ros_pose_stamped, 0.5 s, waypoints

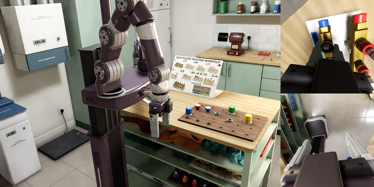R 328 -248 269, 0 0 -100, 0 -100 0, 94. L -286 655 102, -4 6 -100, 81 59 0, 32. Base. Camera 693 -1024 759, -46 81 -37, 88 48 -6
right_pose: {position: {x: 0.3282, y: -0.2479, z: 0.2691}, orientation: {x: 1.000, y: 0.000, z: 0.000, w: 0.000}}
right_gripper: {position: 0.0940}
left_pose: {position: {x: -0.2857, y: 0.6551, z: 0.1016}, orientation: {x: -0.451, y: -0.892, z: -0.016, w: 0.032}}
left_gripper: {position: 0.0323}
base: {forward: 0.0000, left: 0.0000, turn_left: 0.000}

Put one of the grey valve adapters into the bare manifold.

right_pose: {position: {x: 0.3283, y: -0.2480, z: 0.2691}, orientation: {x: 1.000, y: 0.000, z: -0.001, w: 0.000}}
left_pose: {position: {x: -0.2859, y: 0.6550, z: 0.0897}, orientation: {x: -0.451, y: -0.892, z: -0.016, w: 0.032}}
left_gripper: {position: 0.0224}
base: {forward: -0.0001, left: 0.0000, turn_left: 0.000}
